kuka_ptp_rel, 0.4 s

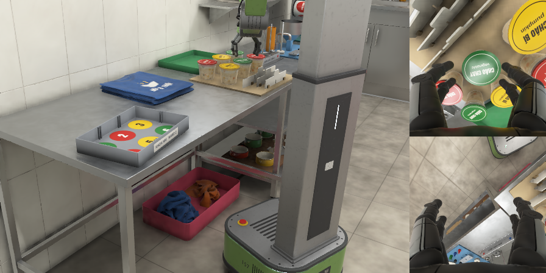R joints 55 -27 96 50 105 165 -17, 297 -510 210, 0 0 -100, 40 91 0, 126, tips 18 -74 147, 18 74 147, -18 74 147, -18 -74 147. L joints -39 24 33 53 124 142 52, 492 -139 131, 0 0 -100, 37 93 0, 88, tips 18 51 147, 18 -52 147, -18 -52 147, -18 52 147. Torso joints 741. Base. Camera -1074 1273 610, 73 -55 -40, -59 -81 2

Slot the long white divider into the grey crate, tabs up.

R: PTP_REL {A1 -0.07, A2 0.08, A3 -0.06, A4 -0.04, A5 -0.03, A6 0.00, A7 0.06}
L: PTP_REL {A1 -4.10, A2 -7.50, A3 8.07, A4 0.52, A5 -1.66, A6 2.05, A7 -21.22}
L: GRIP(60.4)
L: SET_thumb({thumb_x 0.0, thumb_y -4.5, thumb_z 0.0})
L: SET_index({index_x 0.0, index_y 14.0, index_z 0.0})
L: SET_middle({middle_x 0.0, middle_y 14.0, middle_z 0.0})
L: SET_ring({ring_x 0.0, ring_y -14.2, ring_z 0.0})
